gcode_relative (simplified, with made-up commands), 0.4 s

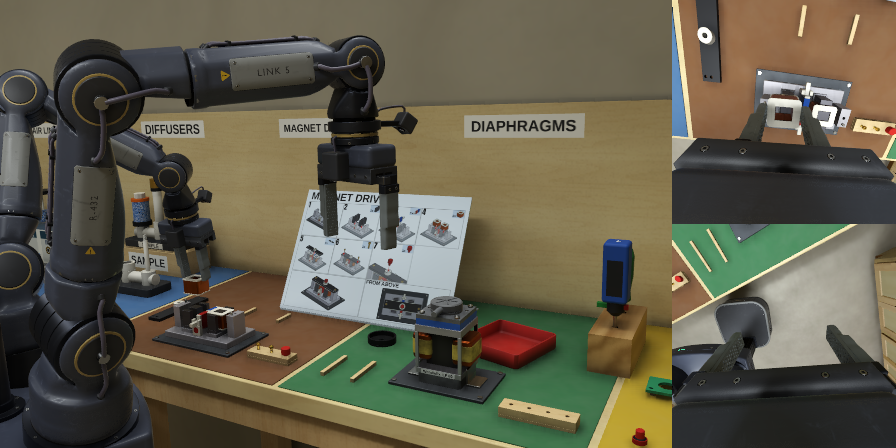R 375 -416 310, 0 0 -100, 0 -100 0, 110. L 407 165 134, 16 7 -98, 39 -92 0, 43. Base. Camera -184 -1082 499, 60 77 -20, 78 -62 -4

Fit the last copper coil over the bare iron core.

T2 G91 G1 X-8.5 Y-9.8 Z-14.7 A0.2 B-0.1 C-1.8 S33.5
